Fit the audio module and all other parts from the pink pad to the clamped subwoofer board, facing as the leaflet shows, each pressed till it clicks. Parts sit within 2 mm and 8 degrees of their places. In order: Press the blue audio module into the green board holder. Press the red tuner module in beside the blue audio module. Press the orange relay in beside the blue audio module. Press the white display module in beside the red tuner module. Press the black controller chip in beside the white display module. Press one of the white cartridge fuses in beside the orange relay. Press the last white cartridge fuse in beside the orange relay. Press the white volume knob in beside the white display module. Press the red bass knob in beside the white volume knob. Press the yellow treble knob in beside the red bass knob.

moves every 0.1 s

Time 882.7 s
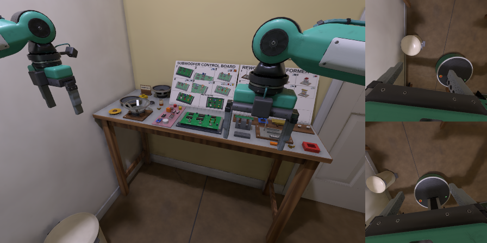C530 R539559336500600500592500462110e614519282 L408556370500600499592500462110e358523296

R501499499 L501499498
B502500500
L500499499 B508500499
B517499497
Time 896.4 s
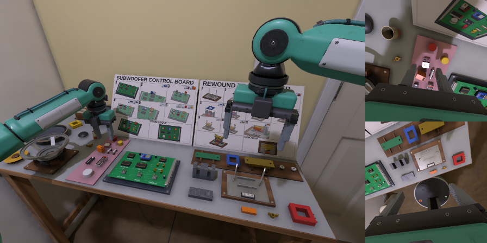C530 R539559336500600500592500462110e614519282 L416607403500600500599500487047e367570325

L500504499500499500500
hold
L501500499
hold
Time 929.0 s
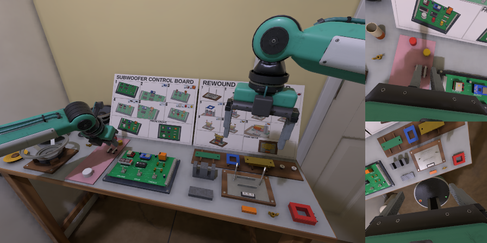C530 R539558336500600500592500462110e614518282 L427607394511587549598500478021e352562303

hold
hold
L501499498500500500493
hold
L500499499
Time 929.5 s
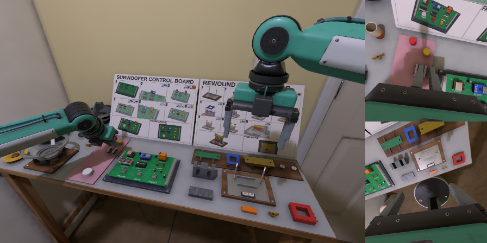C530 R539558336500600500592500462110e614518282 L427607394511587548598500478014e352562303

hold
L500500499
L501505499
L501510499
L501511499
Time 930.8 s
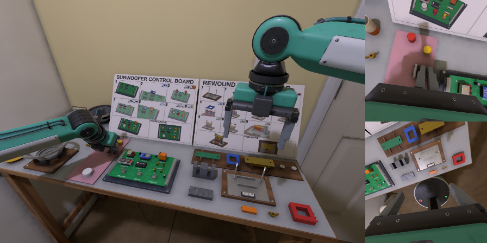C530 R539558336500600500592500462110e614518282 L427613394511586549598500478005e352563304

hold
hold
L500498499
L500490498
L501480498500501500500
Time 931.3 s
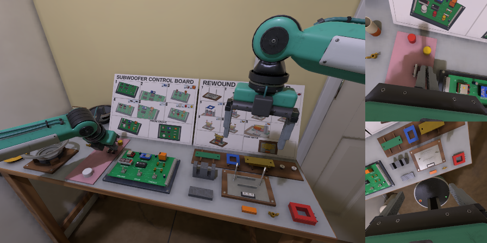C530 R539558336500600500592500462110e614518282 L427611394511586549597500478005e352562303

L506468497500505500500
L514461494500511500500
L532472485500525501500
L549488477500540501500e506500512
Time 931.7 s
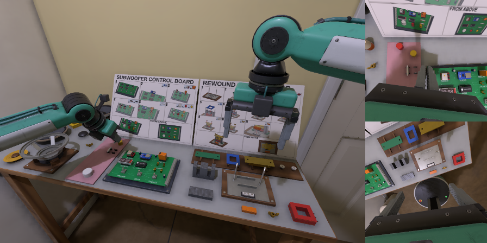C530 R539558336500600500592500462110e614518282 L437599390524587544587501451005e353562305

L558497473500547500500e509501518
L559498472500548499500e513503524
L558499471500548499500e518505530
L555499471500547500500
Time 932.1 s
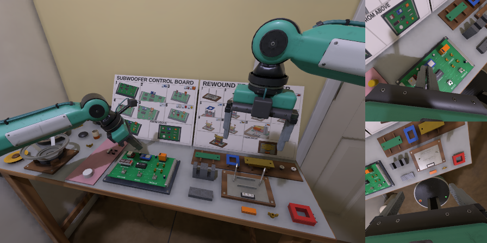C530 R539559336500600500592500462110e614519282 L462599378547587517533500406005e358564314

L549499473500543500500
L541501476500537500500
L531507482500528499500
L521514488500519500500
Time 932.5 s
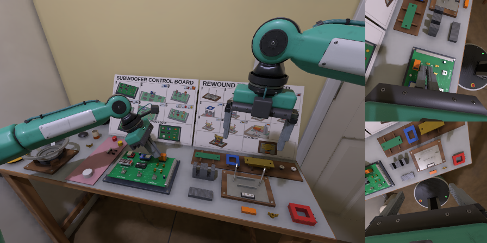C530 R539559336500600500592500462110e614519282 L478601369550586492484500401005e369567327

L511516492500510500500
L504514496
L501509498500501500500
L500504499
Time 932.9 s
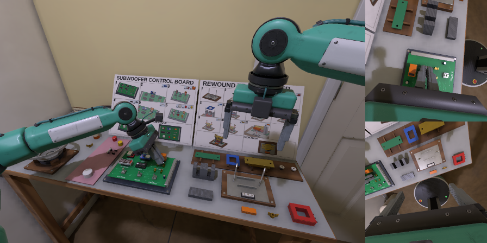C530 R539559336500600500592500462110e614518282 L480607367549586488477500403005e371570329

L501501499
hold
L500499499
hold
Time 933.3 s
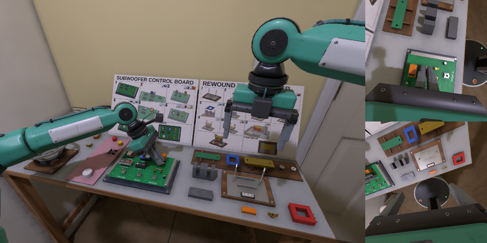C530 R539559336500600500592500462110e614518282 L480607368549587488477500403005e371570329

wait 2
L501500499
L501502498
L501505498
L501508499
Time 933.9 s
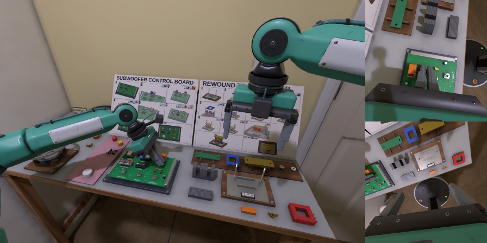C530 R539559336500600500592500462110e614519282 L480609367549587488477500403005e371570329

L501507499
L500506499
hold
L500503499
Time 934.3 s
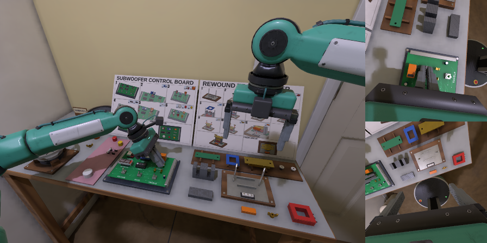C530 R539559336500600500592500462110e614519283 L480610368549586489478500403005e371571329

L500500499e500497501
L500497499
L500496499
hold
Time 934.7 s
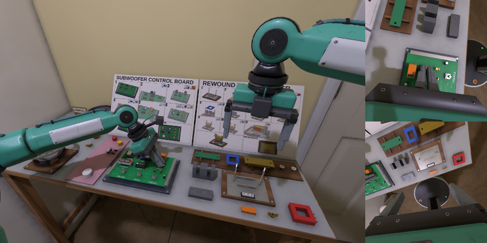C530 R539559336500600500592500462110e614518282 L480610367549587488477499403005e371569329

hold
L500496499501499500510
L500496499501500500506
L500497499500500500500
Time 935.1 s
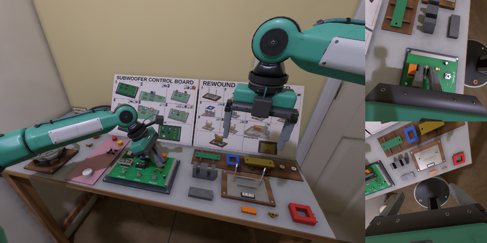C530 R539558336500600500592500462110e614518282 L480609367549587489478500402011e371569329

hold
L501495499
L501487498
L493480502500494500500
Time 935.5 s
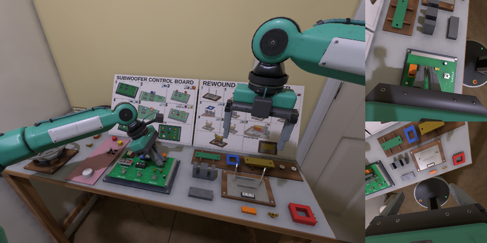C530 R539559336500600500592500462110e614518282 L480606367549587489478500402011e371569329

L478477510500483500500
L463481518500471500500
L453490523500462500500
L447497526500458500500
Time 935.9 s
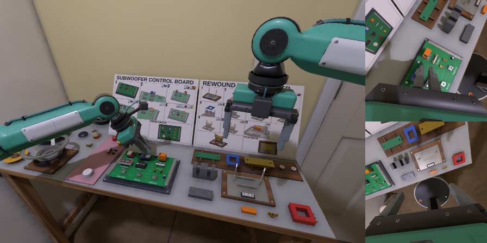C530 R539558336500600500592500462110e614518282 L465599375549587509518500402011e361565318

L445499526500457500500
L444499526500457500500
L444499525500458500500
L447499523500460500500
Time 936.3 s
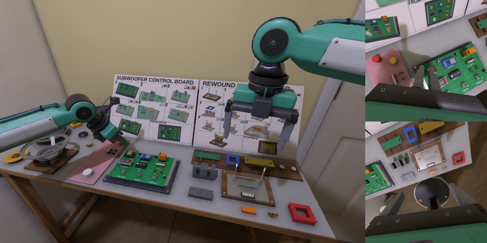C530 R539558336500600500592500462110e614519282 L441599387534587537574499433011e353562305

L451499520500463501500
L460504516500470501500
L472513511500479501500
L484517506500487501500
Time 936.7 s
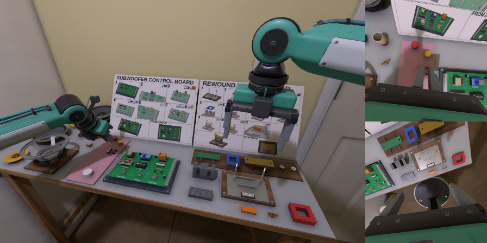C530 R539559336500600500592500462110e614519282 L423602395514587548596500472011e351561301

L493515502501494500500
L498511499501498500500
L500506498
L501503499
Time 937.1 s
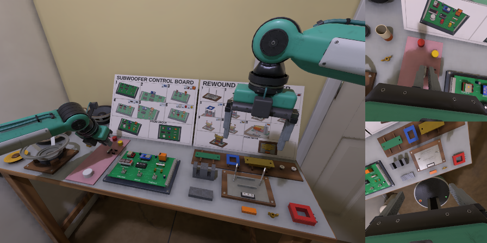C530 R539558336500600500592500462110e614519282 L421608395511586549597500478011e351561300

hold
hold
hold
L500503498500500500503
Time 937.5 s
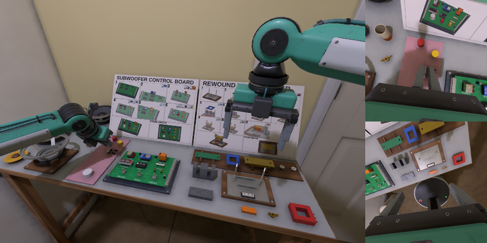C530 R539558336500600500592500462110e614519282 L421608396511587549597500478011e351561300

L500509498
L500510499
L500508499
L501505499
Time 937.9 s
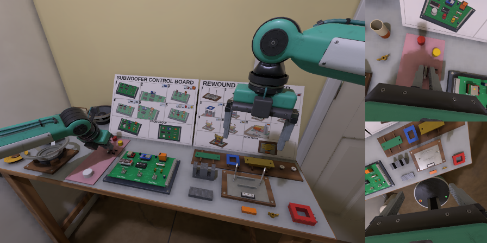C530 R539559336500600500592500462110e614519282 L421613395511587549597500478014e351561300

L501503499
hold
L500499499
hold
hold
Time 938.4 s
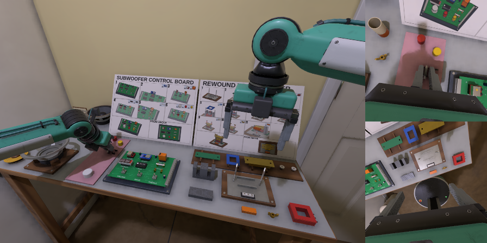C530 R539558336500600500592500462110e614519282 L421614395511587549597500478014e351561300

L500498499500500500486
hold
hold
L501499499
L501497499
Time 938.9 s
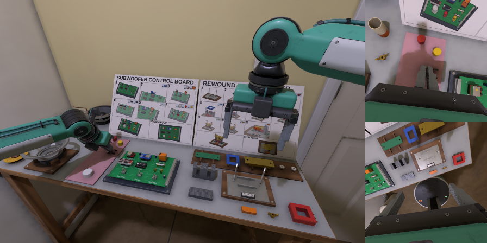C530 R539558336500600500592500462110e614519282 L421614396511587549597500478005e351561300

L501489499
L502479498500501500500
L508467494500506500500
L518462489500513500500
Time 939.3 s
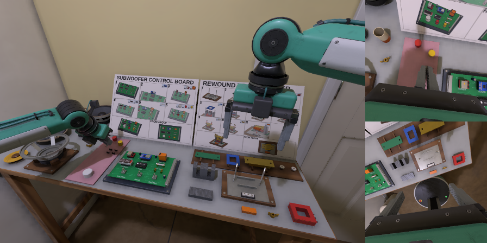C530 R539559336500600500592500462110e614519282 L424603394515587548596500471005e351561300

L536473480500526500500
L552490471500538500500
L558498467501544500500
L559499466500545500500
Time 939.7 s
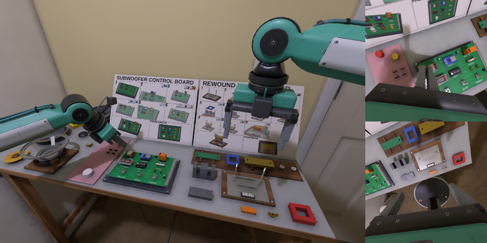C530 R539558336500600500592500462110e614519282 L445599382537587533565501424005e352562303

Re499500501 L558499465500545500500e515505528
L558499464500545499500e519504533
L553498466500542499500
L547501468500538500500
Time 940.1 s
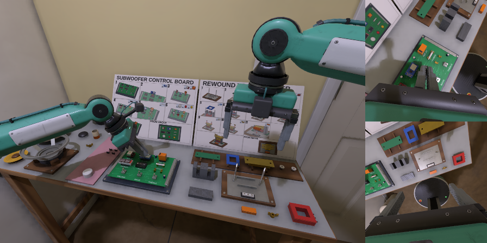C530 R539559336500600500592500462110e614518282 L468599367550587503506500400005e360564316

L537506475500530500500
L526512482500522500500
L515515489499512500500
L506514495500505500500
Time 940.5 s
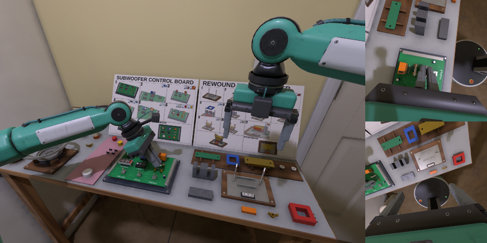C530 R539558336500600500592500462110e614518282 L478604361549587489478500402005e368567326

L501510498
L500506499
L501502499
hold
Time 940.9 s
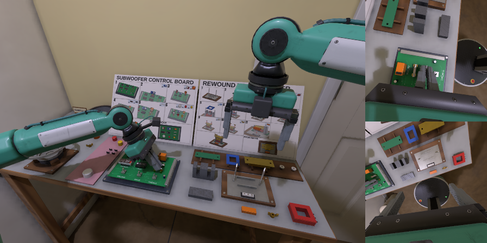C530 R539558336500600500592500462110e614518282 L478607361549586489477500403005e368568326

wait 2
L500500499
L500502499
L500506498
L500508498
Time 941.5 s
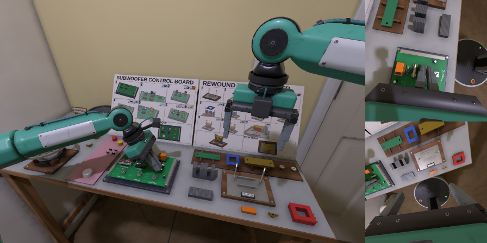C530 R539558336500600500592500462110e614518282 L478608361549586489477500403005e368569326

L500507499
L500506499
hold
hold
L500500499
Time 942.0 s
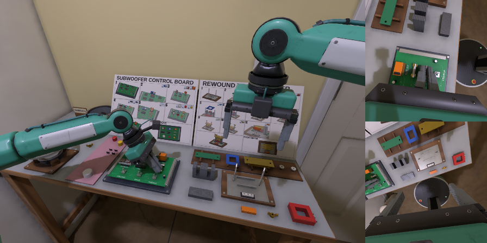C530 R539559336500600500592500462110e614518283 L478610361549586489477500403005e367569326

L500497499
L500496499
hold
hold
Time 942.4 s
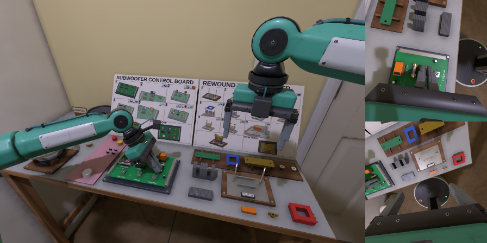C530 R539558336500600500592500462110e614518282 L478609360549587489477500403005e368569326

hold
L500497499500500500515
hold
hold
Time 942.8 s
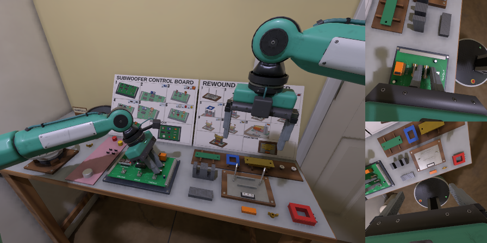C530 R539558336500600500592500462110e614518282 L478609361549586489477500403020e368569326

hold
L501498499
L501490498
L498482498500498501500
L484479500501488504500
